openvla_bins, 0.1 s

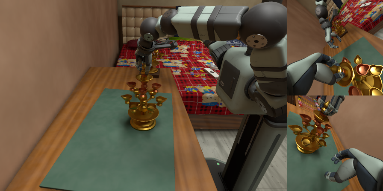R 7 -140 924, 7 92 39, -83 27 -49, 35, tips 13 16 104, 20 63 105, 5 63 105, -8 34 55. L 4 -99 721, -2 87 50, 28 48 -83, 17, tips 17 -24 104, 20 -55 105, 4 -54 105, -9 -37 47. Base. Camera 547, 2 -87 -50

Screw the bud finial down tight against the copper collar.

128 128 128 128 128 128 111 128 128 128 128 128 128 128 128 128 128 128 128 128 128 128 128 131 130 9 128 128 128 128 128 128 128 128 128 128 128 128 128 128 128
